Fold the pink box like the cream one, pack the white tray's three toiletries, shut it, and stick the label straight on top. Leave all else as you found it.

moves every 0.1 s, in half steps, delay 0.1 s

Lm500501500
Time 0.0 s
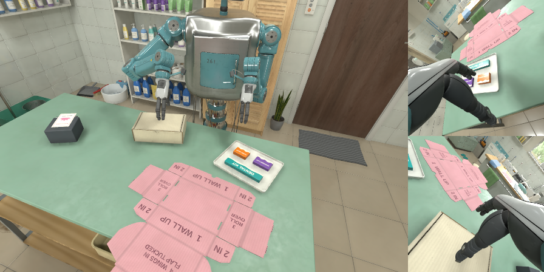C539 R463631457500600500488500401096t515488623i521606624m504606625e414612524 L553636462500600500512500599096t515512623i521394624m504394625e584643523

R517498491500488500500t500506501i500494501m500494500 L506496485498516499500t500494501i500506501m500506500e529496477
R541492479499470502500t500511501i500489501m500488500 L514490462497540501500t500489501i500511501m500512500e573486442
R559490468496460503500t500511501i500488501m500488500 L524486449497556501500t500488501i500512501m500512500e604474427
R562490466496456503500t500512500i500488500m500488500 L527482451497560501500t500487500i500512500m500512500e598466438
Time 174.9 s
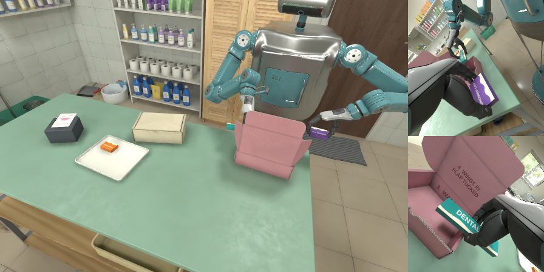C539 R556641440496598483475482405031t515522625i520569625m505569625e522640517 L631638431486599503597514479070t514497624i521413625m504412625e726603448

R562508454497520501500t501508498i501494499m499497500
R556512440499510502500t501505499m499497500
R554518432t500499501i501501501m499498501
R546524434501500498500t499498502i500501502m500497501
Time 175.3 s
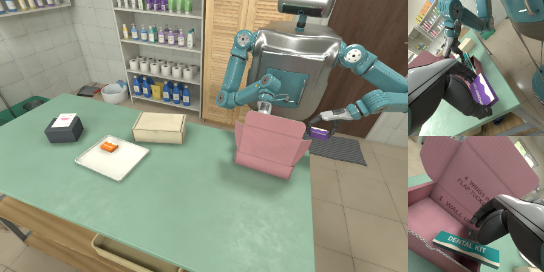C539 R569643429492598483462481409013t516534622i521561624m504563624e538642504 L631638431486599503597514479070t514497624i521413625m504412625e726603448

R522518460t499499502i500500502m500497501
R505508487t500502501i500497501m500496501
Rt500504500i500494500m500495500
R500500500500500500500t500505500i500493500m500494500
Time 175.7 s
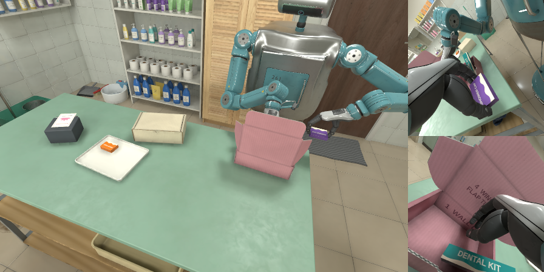C539 R574646422493598483462482409012t515533624i521560626m504560626e544641499 L631638431486599503597514479070t514497624i521413625m504412625e726603448

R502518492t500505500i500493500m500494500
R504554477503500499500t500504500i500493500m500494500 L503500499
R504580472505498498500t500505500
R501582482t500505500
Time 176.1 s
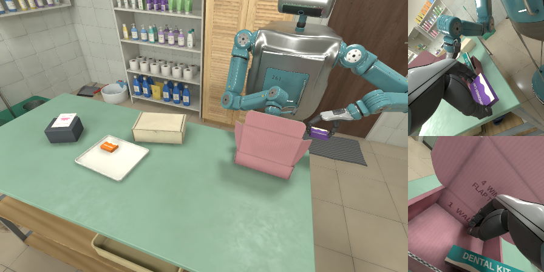C539 R574653419493599485462483409000t515538624i521552626m504552626e545642500 L631638431486599503597514479070t514497624i521413625m504412625e726603448

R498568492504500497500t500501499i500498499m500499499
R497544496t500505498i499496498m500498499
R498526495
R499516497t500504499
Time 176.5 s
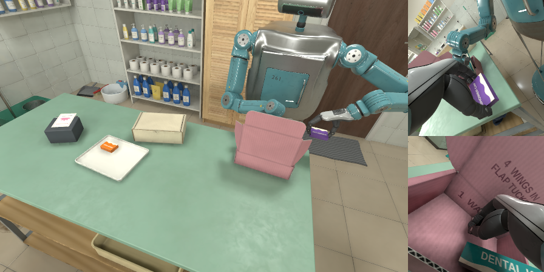C539 R574666417494599487462486409000t515541624i521551625m504550625e545643503 L631638431486599503597514479070t514497624i521413625m504412625e726603448

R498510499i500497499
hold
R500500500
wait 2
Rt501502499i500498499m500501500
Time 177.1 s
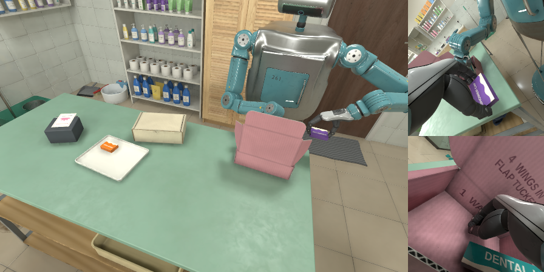C539 R574668417494599487462486409000t515541624i521551625m504550625e545644504 L631638431486599503597514479070t514497624i521413625m504412625e726603448

Rt500493500i500508501m500510501
Rt500482501i501520502m500516501
Rt500478500i500520500m500519500
Rt500484500i500516499m500516500
Rt500489500m500512500
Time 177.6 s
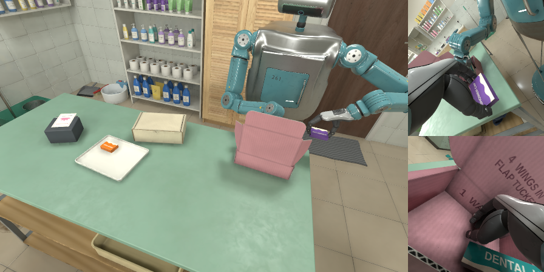C539 R574668417494599487462486409017t515530625i522564627m504562626e545644504 L631638431486599503597514479070t514497624i521413625m504412625e726603448

Rt500493500m500509500
Rt500494500m500507500
Rt500494500
Rm501503500
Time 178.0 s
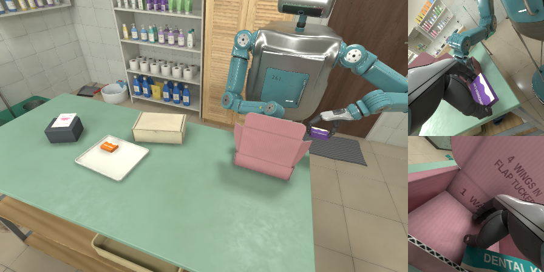C539 R574667417495599487462486409041t515519624i522575625m504576625e545644504 L631638431486599503597514479070t514497624i521413625m504412625e726603448

hold
Rt501496501m500501500
R500494500t500497501 L497500501
R501476503t500504500i499497499m500499499e493494492 L492500498
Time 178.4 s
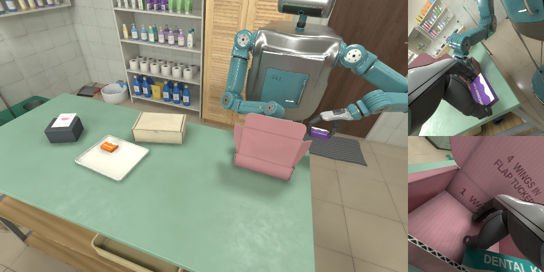C539 R574667417495599487462486409044t515517624i522575625m505578625e545644504 L631638431486599503597514479070t514497624i521413625m504412625e726603448

R503452504497500501500t500510499i499495499m500497499 L483500497498502499500
R503428506495500502500t501512498i500494499m500496499 L472502496498504499500
R504420509495500502500t500499501i500503501m500501501 L464502494497504498500
R505426512496500503500t500494501m500500501 L454502493497506498500
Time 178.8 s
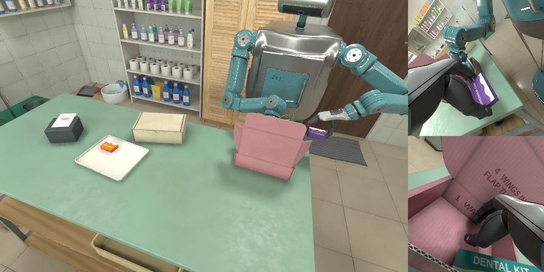C539 R574658418494599485462484409034t515524623i521570624m504576624e545642501 L628639431487599503596514477070t514497624i521413625m504412625e722607446

R499440522 L448502491497506498500i499508500m501504500
R486458538499500502500t500497500 L443502491494506499500
R470474554e467506523 L439504491494506499500
R456482567 L436504492495508497500
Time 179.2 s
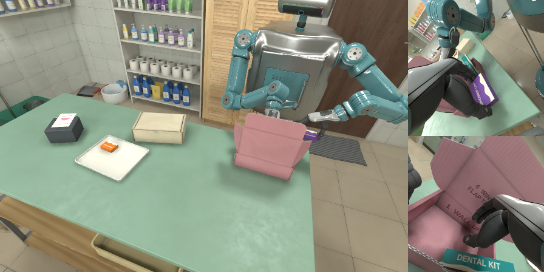C539 R574645423493598483462481409042t515519624i521575626m504576625e545641499 L617639429488599500595511473069t514497624i521413625m505412625e710614439

R447488567500496500500 L434504491495508497500
R444490560500490500500 L437506490495506497500
R442492548502480501500 L441508490495506497500
R433494529504468500500 L445508492496506500500
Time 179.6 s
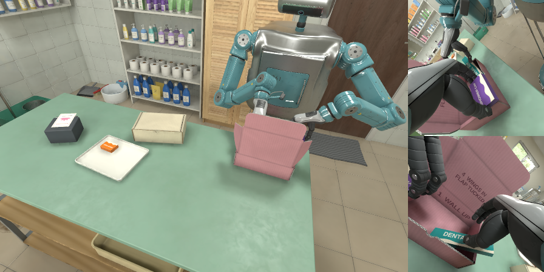C539 R563641436493598482466481408042t515518624i521575626m504576625e534643509 L603640426490600497594508467069t514497624i521413625m505412625e694619433

R427496521504454500500 L449508492496506500500
R424496529504442500500e388452582 L458510493497506498500
R429496545504434500500 L468512496
R436498565505426498500 L479512497497502501500
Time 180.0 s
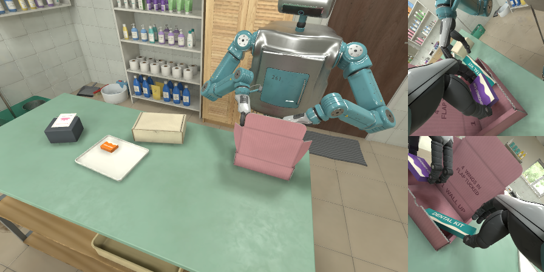C539 R548640443498599483497483401042t515518624i521575626m504576625e514637524 L593642425492600495592506462069t514497624i521413625m505412625e683620430

R453498563505436498500 L488526498
R478496536504466497500 L496556500
R495500509501490498500 L500580500
L501590498
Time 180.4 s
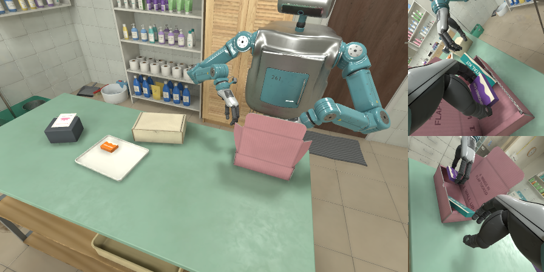C539 R538639454505599487538486408042t515518624i521575626m504576625e497622542 L589649424492599494592505461069t514497624i521413625m505412625e680622431

L500580500
L500552500
L500528500
L500516500
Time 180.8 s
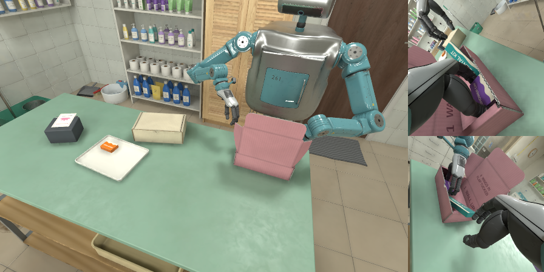C539 R538640454505599487538486409042t515518624i521575626m504576625e497622542 L589665424491599494592506461069t514497624i521413625m505412625e682628436

L500510500
hold
hold
hold
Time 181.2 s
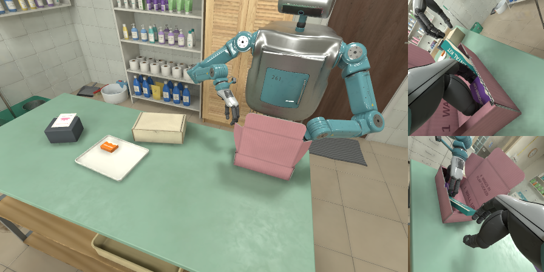C539 R538640454505599487538486409042t515518624i521575626m504576625e497622542 L589667424491599494592506461069t515497624i521413625m505412625e682628437

Lt500494500i500504500m500502500
Lt500499500i500501500m500501500
Lt500501500i500499500m500499500
Lt500501500i500498500m500498500
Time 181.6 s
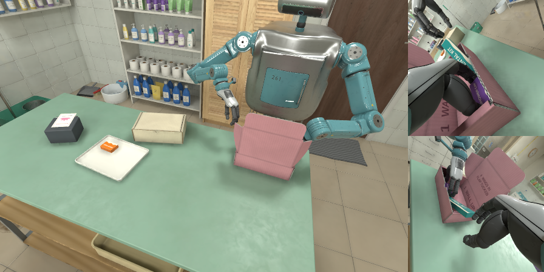C539 R538640454505599487538486409042t515518624i521575626m504576625e497622542 L589668424491599494592506461071t514498624i521413625m505412625e682628437

Lt500502500i500498500m500497500
Lt500502500i500497500m500497500
Lt500505500i500494500m500493500
Lt500502500m500493500
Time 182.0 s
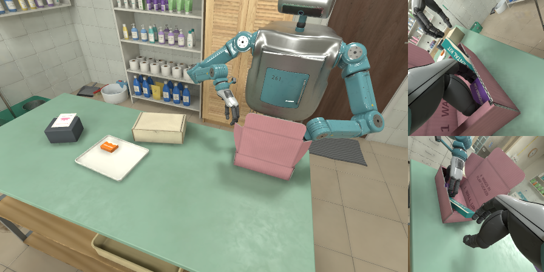C539 R538640454505599487538486409042t515518624i521575626m504576625e497622542 L589668424491599494592506461076t514500624i521410625m505409625e682628437

Lm500496500
Lt501499501
Lm500501500
hold
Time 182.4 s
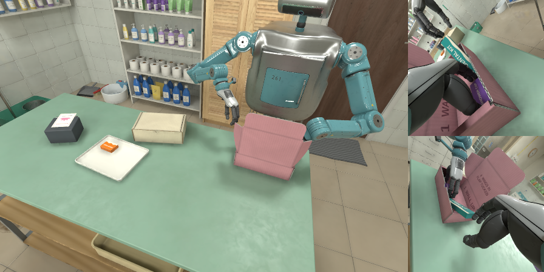C539 R538640454505599487538486409042t515518624i521575626m504576625e497622542 L589668424491599494592506461083t515503624i521405625m505404625e682628437

L500492500
L498474499
L497450496500498500500
L497428496
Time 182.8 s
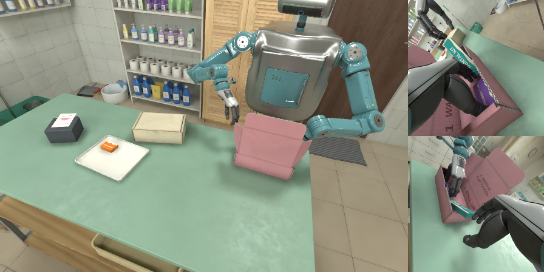C539 R538640454505599487538486409042t515518624i521575626m504576625e497622542 L589664424491599494592506462082t515502625i521405625m505405625e681628436

L497420496501496498500
L497426496
L504442500500496500500
L520460502502494501500
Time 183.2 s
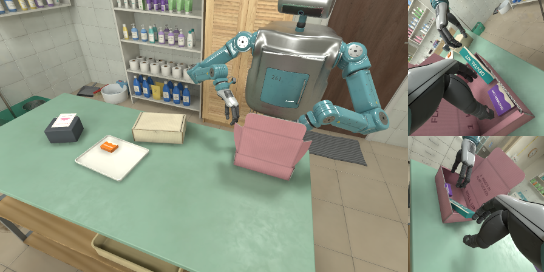C539 R538640454505599487538486409042t515518624i521575626m504576625e497622542 L589648423492599494593505464082t515502625i521405625m505405625e680622431

L540474506503494502500
L565480511505494503500
L590482515507492504500
L613486519509490505500
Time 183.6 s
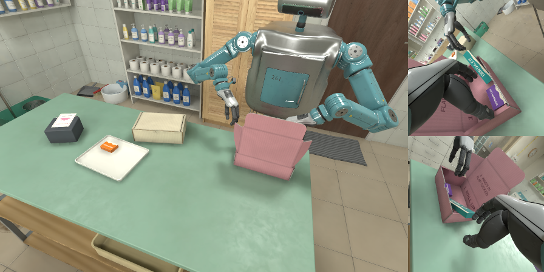C539 R538640454505599487538486409042t515518624i521575626m504576625e497622542 L599642425490599496595508469082t515502625i521405625m505405625e688620431

L627490522509490505500
L639494525511490504500
L623496522510490503500
L567498512
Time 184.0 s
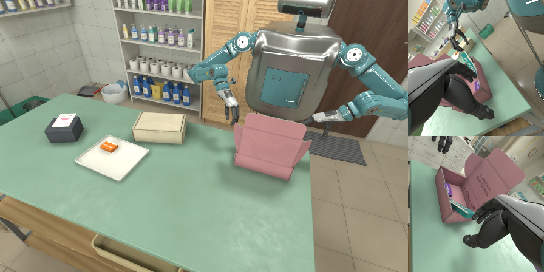C539 R538640454505599487538486409042t515518624i521575626m504576625e497622542 L627640430487599502596513477082t515502625i521405625m505405625e718611444

hold
L499502497
hold
R503492495503504504500t500496500i500504500m500504500
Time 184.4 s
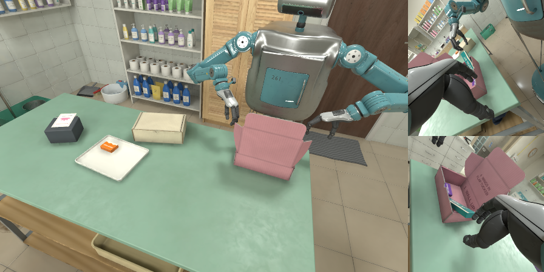C539 R538640454505599487538486409042t515518624i521575626m504576625e497622542 L632640431486599503597514479082t515502625i521405625m505405625e726603449

R504474477504518514500t500494500i500506500m500505500
R505462462504530521500t500495500
R513466457504536525500
R522480464503538527500
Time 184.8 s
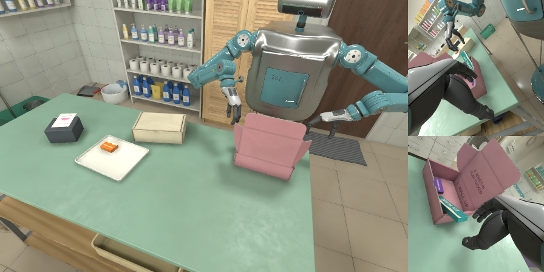C539 R539634448493599490525492403052t515513624i521580626m504580625e499624531 L632640431487599503597514479082t515502625i521405625m505405625e726603449

R535492478505540528500
R544500490504536525500e551504400
R541504496503528520500e526478421
R539506496503520515500e485426423
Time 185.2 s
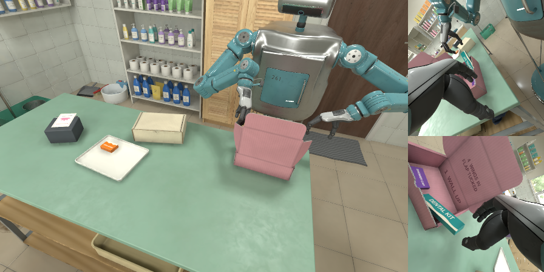C539 R546633444472596497499497400053t515513624i521581626m504581625e508626507 L632640431487599503597514479082t515502625i521405625m505405625e726603449

R533510498504518514500e461378417
R525512500505518512500e474354415
R532522488505526516500e519348396
R543534467507538524500e585358376
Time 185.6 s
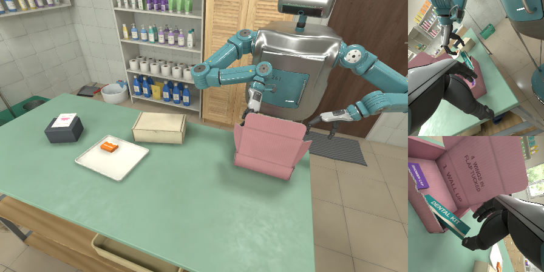C539 R552635444462592504485498401053t515513624i521581626m504581625e504604489 L632640431487599503597514479082t515502625i521405625m505405625e726603449

R536528463505536524500e597400403
R518512480500518512500e556456458
R504504497
hold
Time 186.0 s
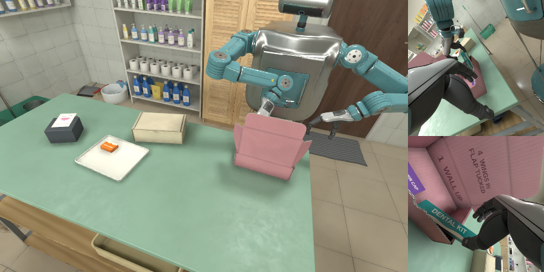C539 R558639439452586514466497406053t515513624i521581626m504581625e520583470 L632640431487599503597514479082t515502625i521405625m505405625e726603449

hold
R488526505500500500500e494492503
R474550511e491486504
R475546509e491488504
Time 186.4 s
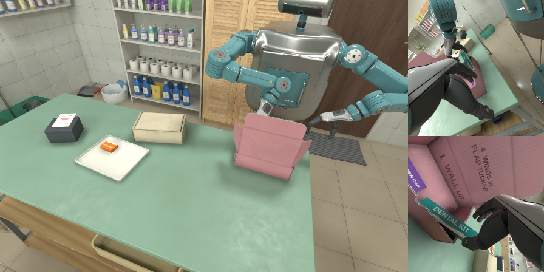C539 R556643440452586514466497406053t515513624i521581626m504581625e519582471 L632640431486599503597514479082t515502625i521405625m505405625e726603449

R484530505e494496503
R492514502e497496501
hold
hold
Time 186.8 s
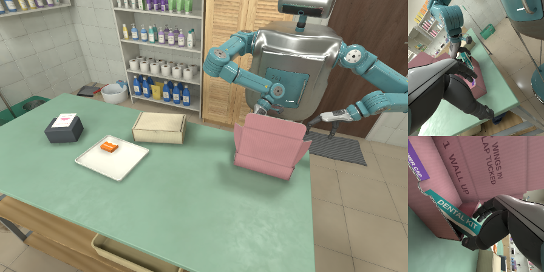C539 R553649441452586514466497406053t515513624i521581626m504581625e518581471 L632640431487599503597514479082t515502625i521405625m505405625e726603449

hold
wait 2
R499500497
hold
hold
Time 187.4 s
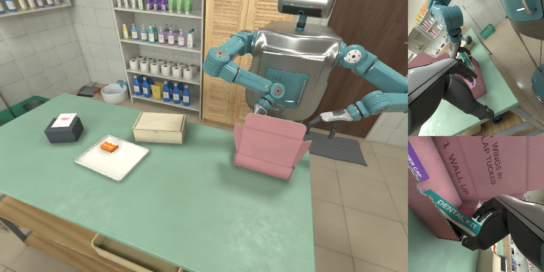C539 R553649440452587514466497406053t515513624i521581626m504581625e518580471 L632640431487599503597514479082t515502625i521405625m505405625e726603449

hold
Rt500506500i500495500m500495500
hold
Rt500506500i500495500m500495500
Rt500504500i500494500m500495500
Rt500504500i500494500m500495500
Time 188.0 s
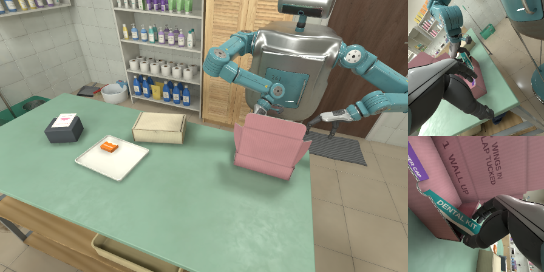C539 R553649440452587514466497406043t515518624i521576626m504576625e518580471 L632640431487599503597514479082t515502625i521405625m505405625e726603449

Rt500504500i500494500m500495500
Rt500504500i500494500m500495500
Rt500499500i500498500m500495500
Rt500503499i500497499m500499499
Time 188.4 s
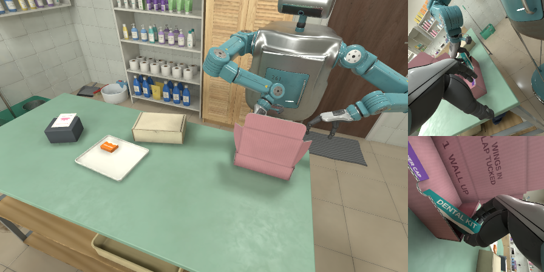C539 R553649440452587514466497406034t515521625i521570626m504570626e518580471 L632640431487599503597514479082t515502625i521405625m505405625e726603449

Rt500508498i500495498
Rt500513498i500494498m500499499
Ri500493499
Rm500497499
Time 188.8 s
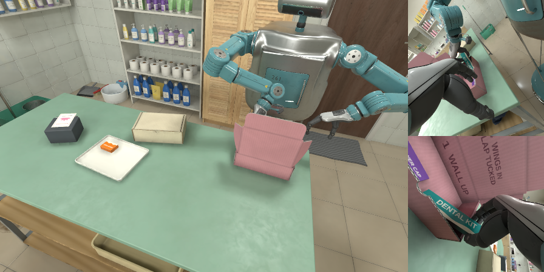C539 R553649440452587514466497406032t515522624i521569625m504570625e518580471 L632640431487599503597514479082t515502625i521405625m505405625e726603449

Rt501510498m500496499
hold
hold
R500496500499500497500
R500492500498500492500e492486507
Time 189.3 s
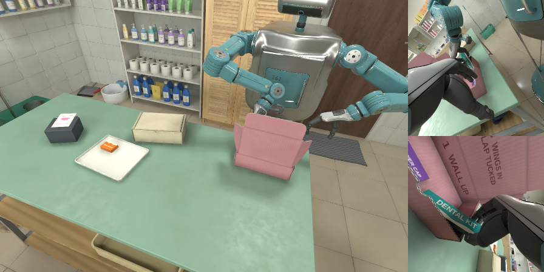C539 R553649440452587514466497406031t515523624i521569626m504570625e518580471 L632640431487599503597514479082t515502625i521405625m505405625e726603449

R501486498494500485500e485472510
R499482497493500480500e474470518
R499484497494500483500
R498490499496500491500
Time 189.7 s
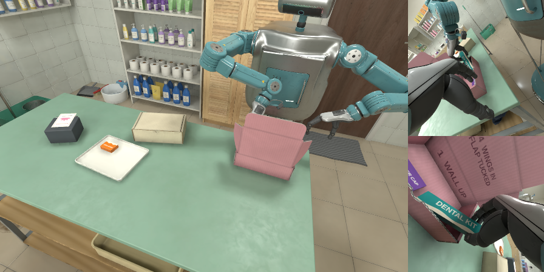C539 R553646440462592510466497406031t515523624i521569626m504570625e514576474 L632640431486599503597514479082t515502625i521405625m505405625e726603449

R500496500
hold
hold
R515504481493500487500
R530508462488500477500
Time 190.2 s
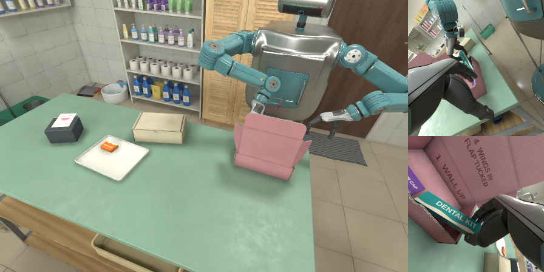C539 R553645440464593509466496406031t515523624i521569626m504570625e512575475 L632640431487599503597514479082t515502625i521405625m505405625e726603449

R531510456484498475500
R527514455481498476500
R519518453481498476500e492520507
R513524452482498479500t502510498m500497499e494522506
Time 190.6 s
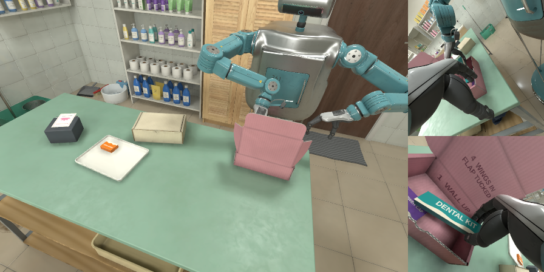C539 R560647430481598499466492406031t515523624i521569626m504570625e511579476 L632640431487599503597514479082t515502625i521405625m505405625e726603449

R505532457482500479500
R502540464485500478500
R495558476485500473500
R492572489488500473500e477554533
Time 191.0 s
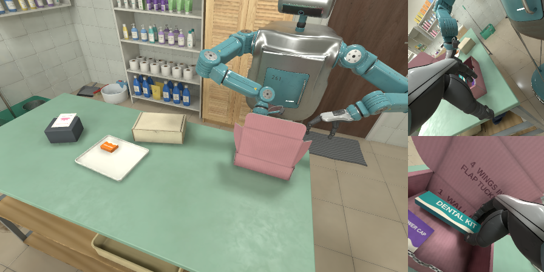C539 R563654421497599487464487408031t516523624i521569626m504569625e509586478 L632640431487599503597514479082t515502625i521405625m505405625e726603449

R494560499492500482500
R497536501
R500518500
R500510500
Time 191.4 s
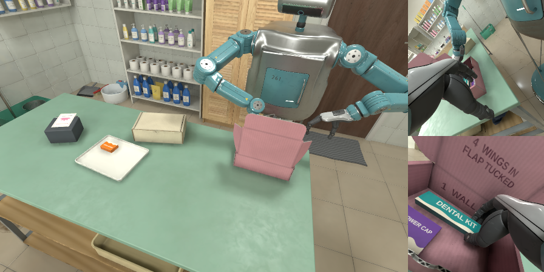C539 R562666419510598481462486408031t516523624i521569626m504569625e507595483 L632640431487599503597514479082t515502625i521405625m505405625e726603449

R500506500
R500502500
hold
hold
Rt500505499i500496499m500499500
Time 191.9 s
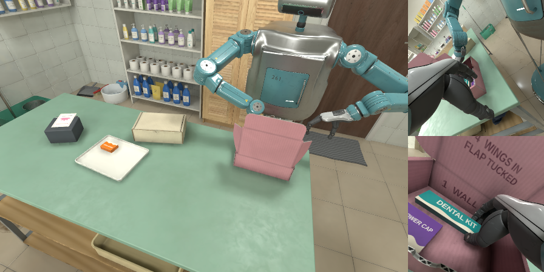C539 R562667419510598481462486408031t516523624i521569626m504569625e507596483 L632640431487599503597514479082t515502625i521405625m505405625e726603449

Rt500501500i500499500m500499500
Rt500499500i500501500m500501500
Rt500498500i500502500m500502500
Rt500497500i500502500m500503500
Rt500497500i500503500m500503500
